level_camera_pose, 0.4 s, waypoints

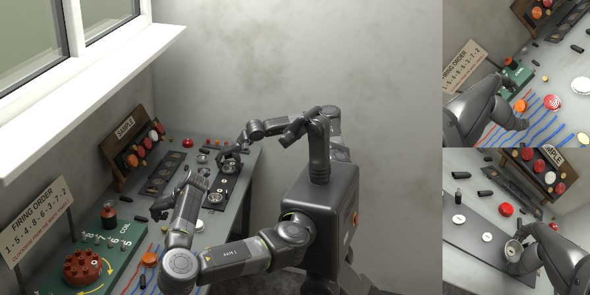R 55 1089 1677, 0 100 0, -97 0 26, 53, tips 15 12 125, 24 79 126, 6 81 125, -10 43 56, -22 42 51. L -148 977 1175, 0 100 0, 88 0 -47, 74, tips 15 -2 124, 24 -91 125, 6 -91 125, -10 -40 66, -21 -39 59. Base. Camera 1132, 1 51 86, 100 -2 0
R514772669500600500403500526053t500500500i500500500m500500500r500500500l500500500 L463744544500600500588500453074t500500500i500500500m500500500r500500500l500500500 B500500500

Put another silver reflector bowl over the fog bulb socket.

R510763673500600500405500531074t500490500i500512500m500510500r500498506l500498505 Ll500499500
